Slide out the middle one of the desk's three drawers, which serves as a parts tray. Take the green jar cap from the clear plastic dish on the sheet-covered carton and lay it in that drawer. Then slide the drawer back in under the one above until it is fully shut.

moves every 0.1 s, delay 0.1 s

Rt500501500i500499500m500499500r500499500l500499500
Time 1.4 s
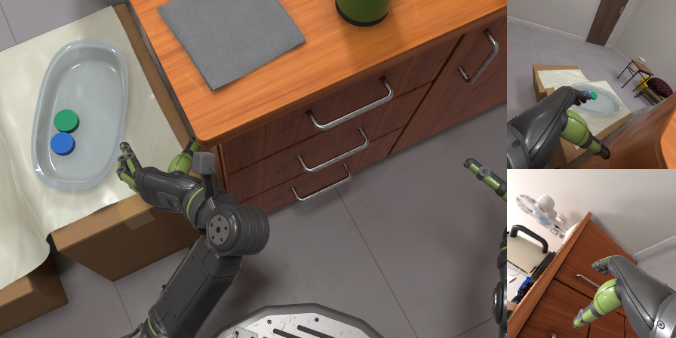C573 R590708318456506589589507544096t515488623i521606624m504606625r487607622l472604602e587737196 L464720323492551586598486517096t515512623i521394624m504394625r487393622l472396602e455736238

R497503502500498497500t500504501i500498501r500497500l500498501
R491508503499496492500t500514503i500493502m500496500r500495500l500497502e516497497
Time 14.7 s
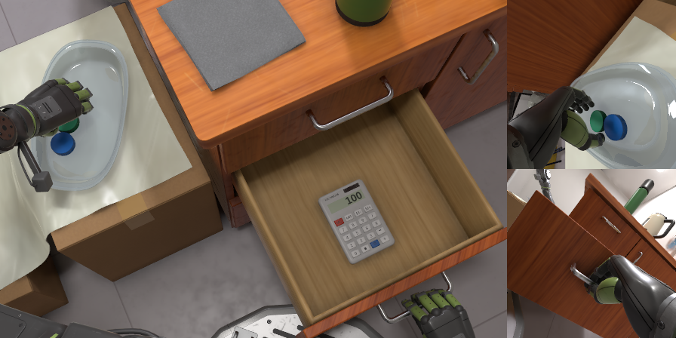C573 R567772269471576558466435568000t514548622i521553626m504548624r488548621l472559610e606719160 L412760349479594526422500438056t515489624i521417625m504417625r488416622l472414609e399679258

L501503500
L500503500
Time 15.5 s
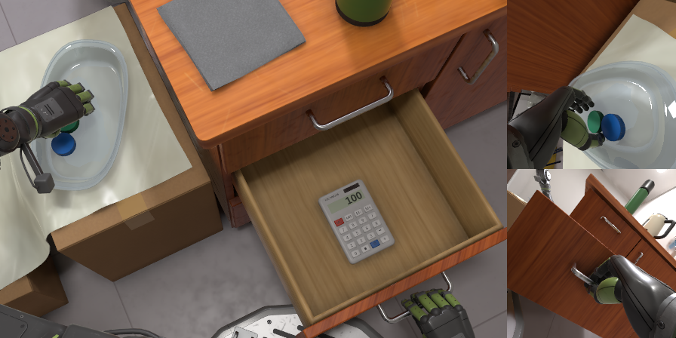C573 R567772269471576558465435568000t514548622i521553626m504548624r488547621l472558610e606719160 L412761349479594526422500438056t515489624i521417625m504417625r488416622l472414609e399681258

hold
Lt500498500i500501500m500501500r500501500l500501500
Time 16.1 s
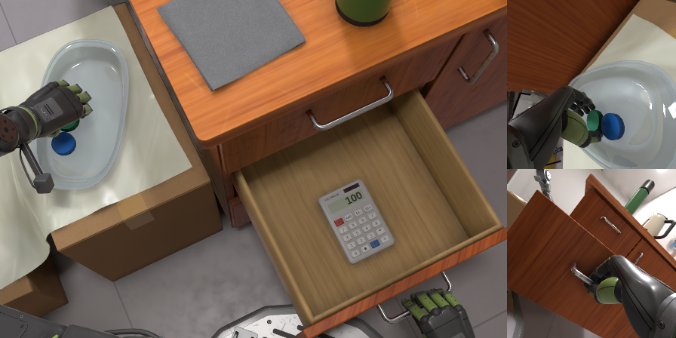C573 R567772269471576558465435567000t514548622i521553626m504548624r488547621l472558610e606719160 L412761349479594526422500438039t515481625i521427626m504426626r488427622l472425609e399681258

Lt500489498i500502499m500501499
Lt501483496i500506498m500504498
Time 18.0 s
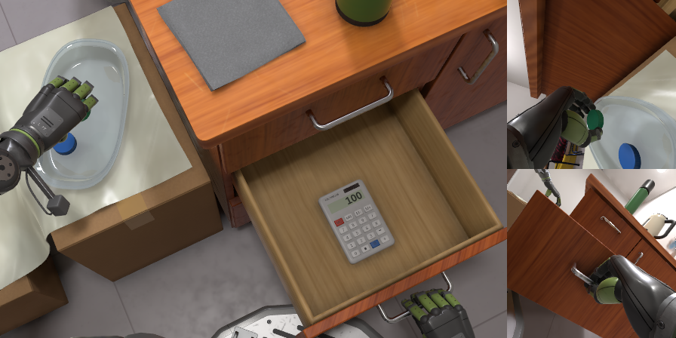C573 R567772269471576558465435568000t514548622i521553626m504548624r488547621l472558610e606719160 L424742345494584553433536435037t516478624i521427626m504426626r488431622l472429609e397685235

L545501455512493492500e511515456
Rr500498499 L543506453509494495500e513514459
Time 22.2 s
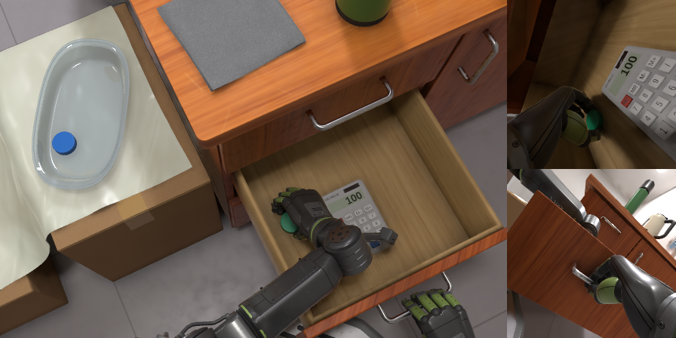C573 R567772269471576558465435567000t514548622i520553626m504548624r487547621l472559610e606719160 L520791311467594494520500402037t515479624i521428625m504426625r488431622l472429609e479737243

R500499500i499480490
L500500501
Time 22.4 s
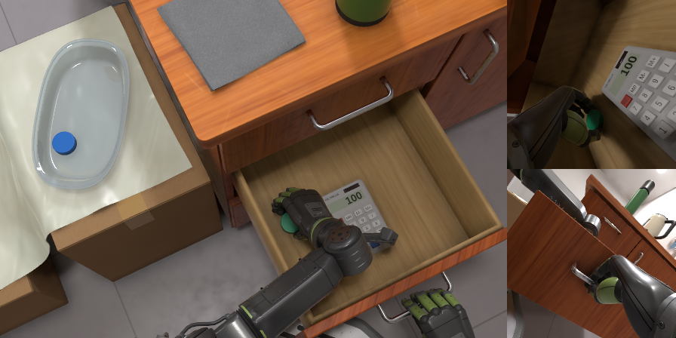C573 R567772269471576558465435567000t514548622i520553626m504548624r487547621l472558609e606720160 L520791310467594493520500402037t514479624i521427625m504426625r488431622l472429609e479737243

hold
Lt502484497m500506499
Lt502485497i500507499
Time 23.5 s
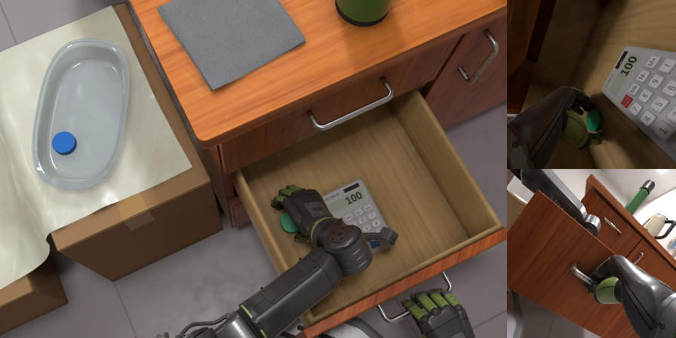C573 R567772269471576558465435567000t514548622i521552625m504548624r487547621l472558609e606720160 L520791310467594493520500402053t514487624i521419625m504419625r488420622l472417609e479737243

L500491501t501502500i500498500m500499500r500497500l500498500
L500479501
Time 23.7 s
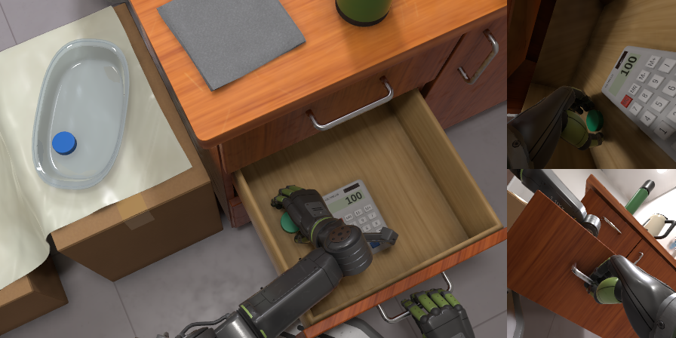C573 R567772269471576558465435567000t514548622i521552625m504548624r487547621l472558609e606720160 L520790310467594493520500402055t515488624i521417625m504419625r488418622l472416609e479737243

L502463500501502500500m500498500
L504450498503504501500
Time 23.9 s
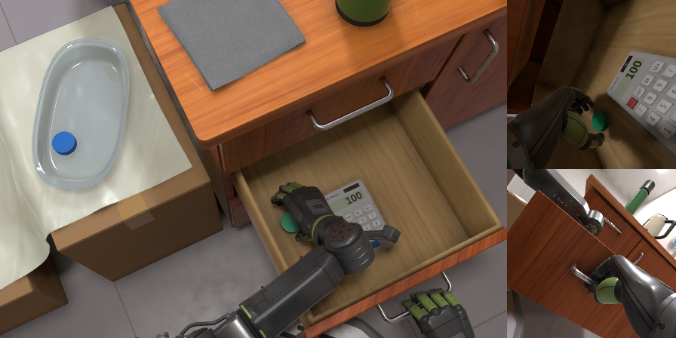C573 R567772269471576558465435567000t514548622i521552625m504548624r487547621l472558609e606720160 L520785311467594494520500402056t515489624i521417625m504418625r488417622l472415609e479737243

L504442498505505500500
L502440498505506498500
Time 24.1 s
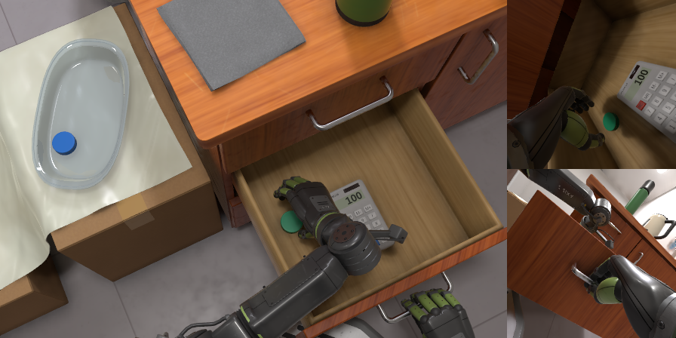C573 R567772269471576558465435567000t514548622i521552625m504548624r487547621l472558609e606720160 L521773310467594498516503401057t515489624i521417625m504417625r488417622l472415609e478737242

L491443495505507498500e485500503
L478447491505509498500e474501502
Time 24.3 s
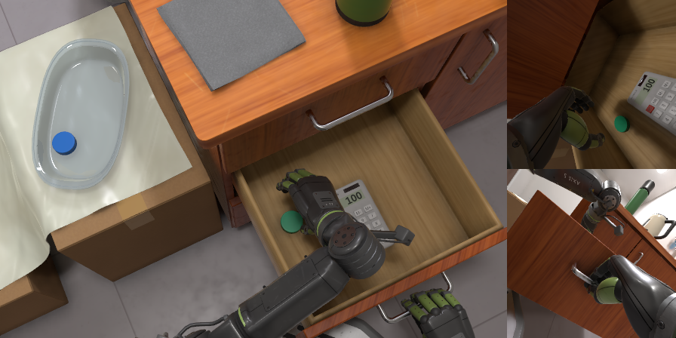C573 R567772269471576558465435567000t514548622i521552625m504548624r487547621l472558609e606720160 L521760310469595503512507401057t515489624i521417625m504417625r488417622l472415609e478737242

L465458486503509500500e465500495
L454470481502507503500e458498489
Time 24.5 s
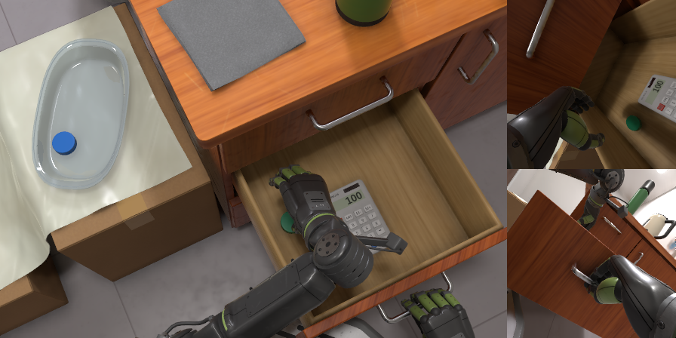C573 R567772269471576558465435567000t514548622i521552625m504548624r487547621l472558609e606720160 L513748306470595510503511401057t515489624i521417625m504417625r488417622l472415609e468737241

Rl500498499 L449481480501501506500e458496484
L446487480502496509500e468495472
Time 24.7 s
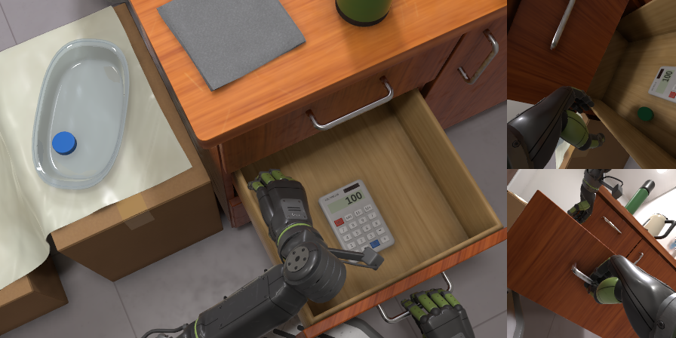C573 R567772269471576558465435567000t514548622i521552625m504548624r487547621l472558609e606720160 L502744301467594512501513401057t515489624i521417625m504417625r488417622l472415609e459736238

L453489484503493509500e482496465
Rl501498500 L460488488503492507500e491496469
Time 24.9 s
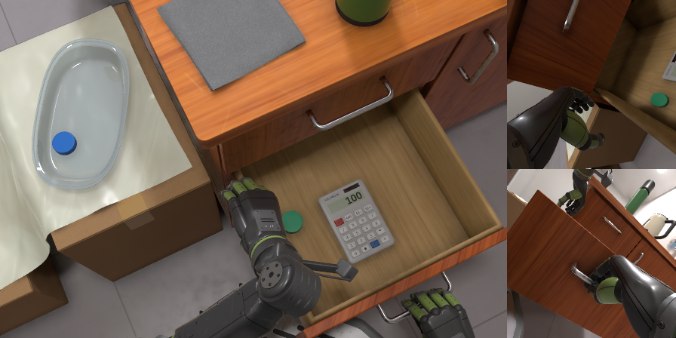C573 R567772269471576558465435567000t514548622i521552625m504548624r487547621l472558609e606720160 L493742298462592512504514401057t515489624i521417625m504417625r488417622l472415609e456736234

L475491494502494505500e496498483
L490496498e499499495
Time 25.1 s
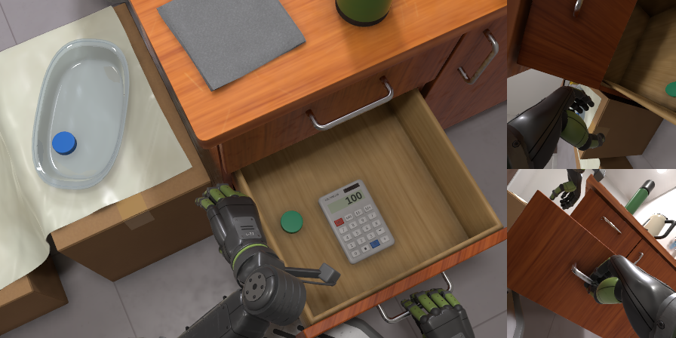C573 R567772269471576558465435567000t514548622i521552625m504548624r487547621l472558610e606720160 L485739295457590511509517402057t515489624i521417625m504417625r488417622l472415609e453735226

Rr501499500l501497499
hold
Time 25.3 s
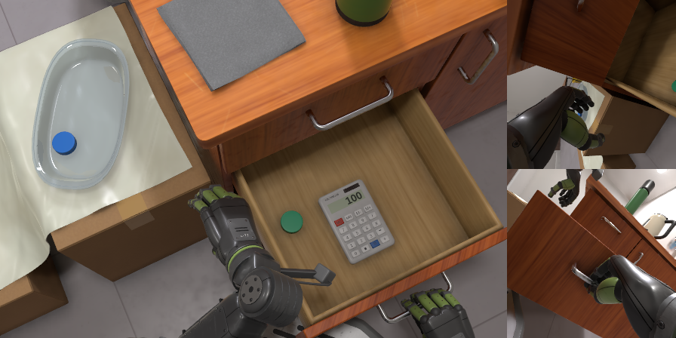C573 R567772269471576558465435567000t514548622i521552625m504548624r487547621l472558610e606720160 L484739295456589511509517402057t515489624i521417625m504417625r488417622l472415609e453735226

hold
hold
R497499507
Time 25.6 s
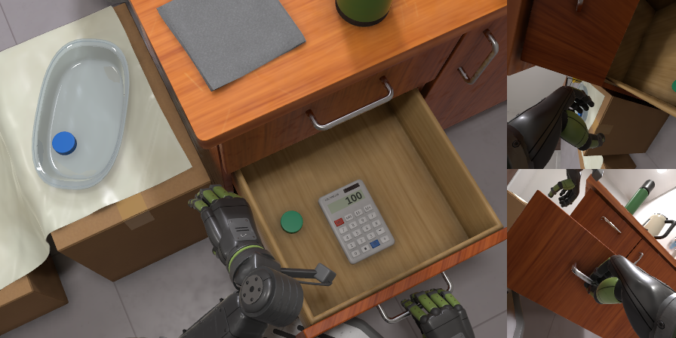C573 R567772269471576558465435567000t514548622i521552625m504548624r488547621l472558609e606720160 L484739295456589511509517402057t515489624i521417625m504417625r488417622l472415609e453735226

R493499515
R488497526i498482492r500497499
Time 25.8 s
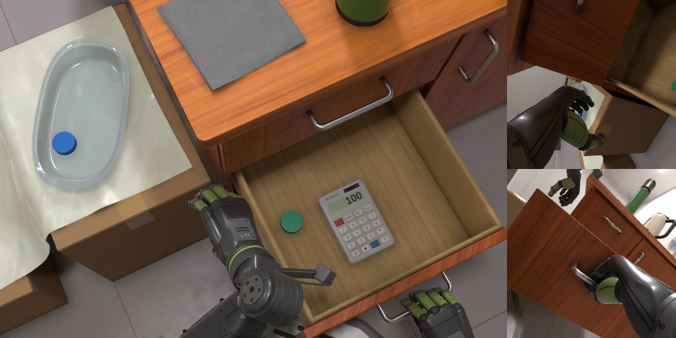C573 R567773270471576558465435568000t514548622i521552625m504548624r488546621l473556609e606720161 L484739295456589511509517402057t515489624i521417625m504417625r488417622l472415609e453735226

R484495536r500498499
R479494546500500500500r500498499
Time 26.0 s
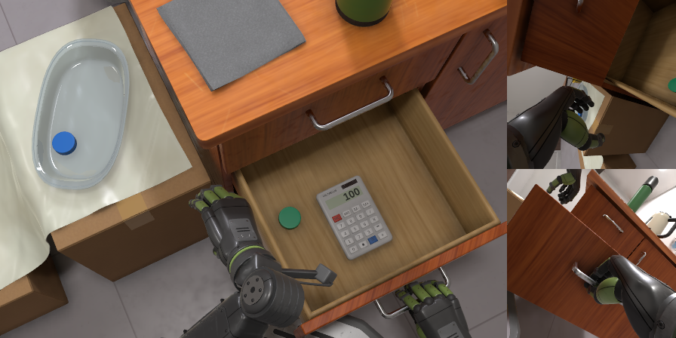C573 R564774275471576558465435568000t514548622i522552625m504547623r488545620l473556609e606722164 L484739295456589511509517402057t515489624i521417625m504417625r488417622l472415609e453735226

R477494551
R476494553
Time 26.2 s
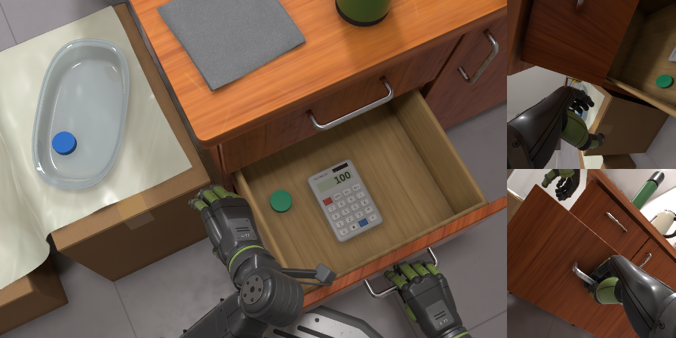C573 R559774287471576558465435568000t514548622i522552626m504547623r488544620l473556609e607728177 L484739295456589511509517402057t515489624i521417625m504417625r488417622l472415609e453735226

R476493554
R476493553r500499500
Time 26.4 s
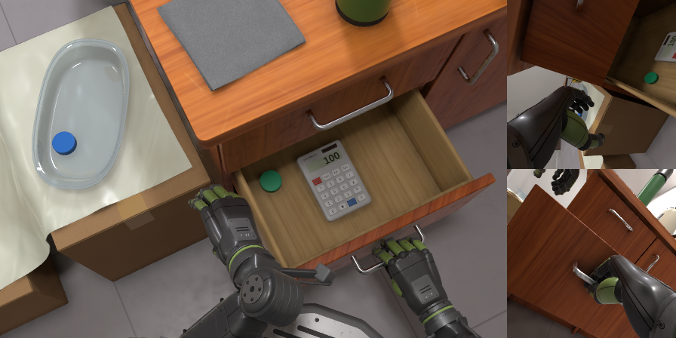C573 R555773295471576558465435568000t514548622i522552626m504547623r488544620l473556609e607729183 L484739295456589511509517402057t515489624i521417625m504417625r488417622l472415609e453735226

R475493554499501500500
R476493554
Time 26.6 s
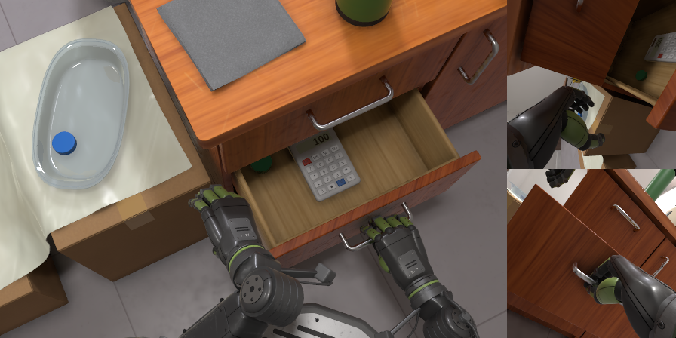C573 R550773305471576558466435568000t514548622i522552626m504547623r488543620l473556609e606731194 L484739295456589511509517402057t515489624i521417625m504417625r488417622l472415609e453735226

R476493555
R476493554
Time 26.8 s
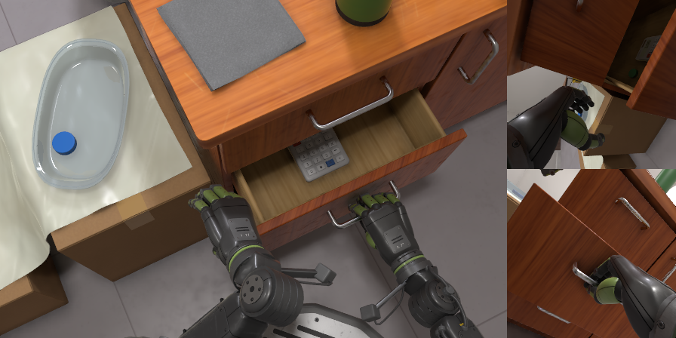C573 R545773315471577558466436569000t514548622i522552626m504547623r488543620l473556609e603733205 L484739295456589511509517402057t515489624i521417625m504417625r488417622l472415609e453735226

R476492552
R479492546
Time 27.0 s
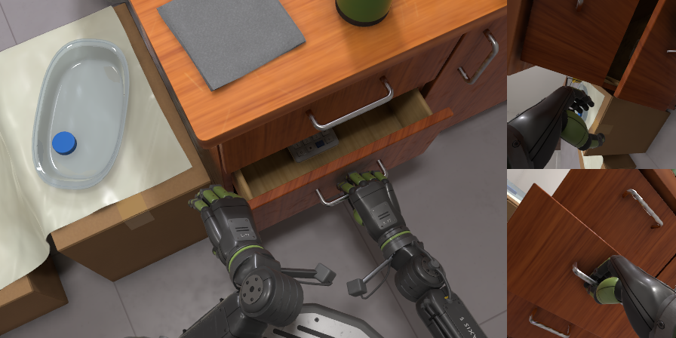C573 R540773325471577558466436569000t514548622i522552626m504547623r488543620l473556609e598733215 L484739295456589511509517402057t515489624i521417625m504417625r488417622l472415609e453735226

R483492539
R487492529
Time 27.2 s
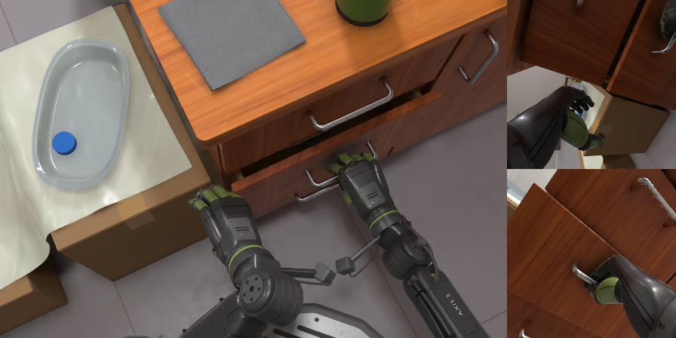C573 R535773333472577557466436569000t514548622i522552626m504548623r488543620l473556609e593732224 L484739295456589511509517402057t515489624i521417625m504417625r488417622l472415609e453735226

R491492521
R495492513
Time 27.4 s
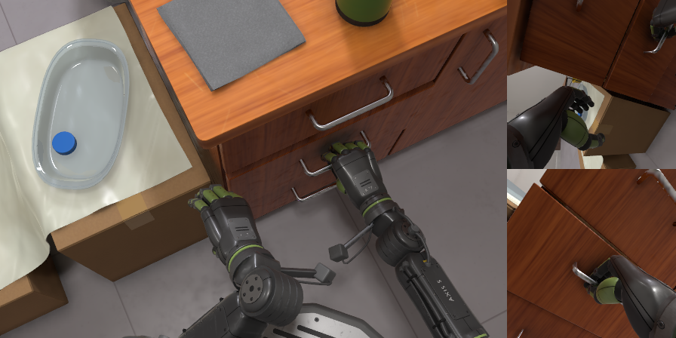C573 R533773338472577557466436569000t514548622i522552626m504548623r488543620l473556609e589731229 L484739296456589511509517402057t515489624i521417625m504417625r488417622l472415609e453735226

hold
hold
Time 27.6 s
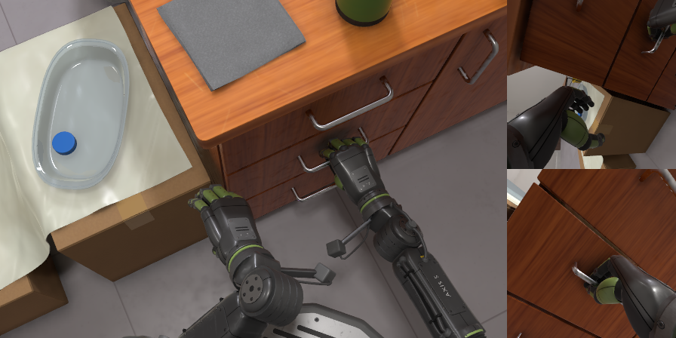C573 R533773339472577558466436569000t514548622i522552626m504547623r488543620l473556609e587731230 L484739295456589511509517402057t515489624i521417625m504417625r488417622l472415609e453735226

hold
R497492507
R497492508
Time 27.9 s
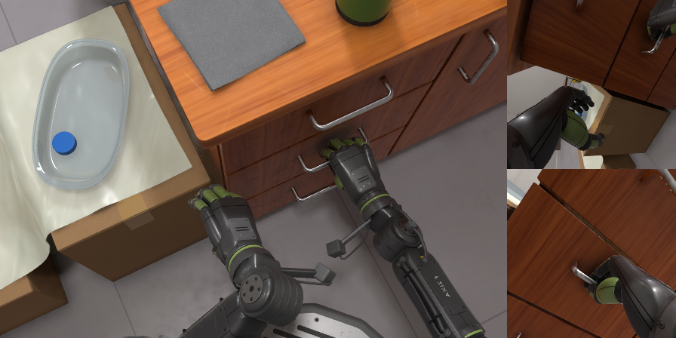C573 R533773339472577558466436569000t514548622i522552626m504547623r488543620l473556609e587731230 L484739295456589511509517402057t515489624i521417625m504417625r488417622l472415609e453735226

R496492509
R496492510
